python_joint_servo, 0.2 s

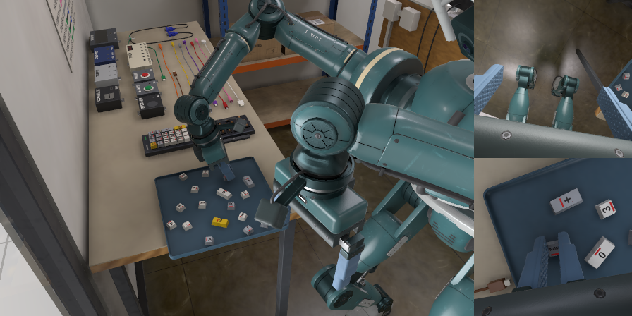R joints -44 123 26 99 126 -80 40, 380 -362 829, -32 12 -94, 35 94 1, 14. L joints 125 13 -102 71 -57 98 -123, 479 41 1047, 0 0 -100, 0 -100 0, 110. Torso joints 253. Base. Camera 714 264 1465, -38 -67 -64, -85 53 -4
right.servo_j([-0.767, 2.154, 0.453, 1.728, 2.197, -1.394, 0.696])
right.gripper.move(0.014)
left.servo_j([2.180, 0.225, -1.772, 1.236, -0.994, 1.718, -2.148])
left.gripper.move(0.110)
torso.move(0.253)
base.move(0.000, 0.000, 0.000)

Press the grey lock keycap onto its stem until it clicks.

right.servo_j([-0.695, 2.126, 0.435, 1.729, 2.220, -1.436, 0.763])
right.gripper.move(0.010)
left.servo_j([2.181, 0.225, -1.772, 1.236, -0.994, 1.718, -2.147])
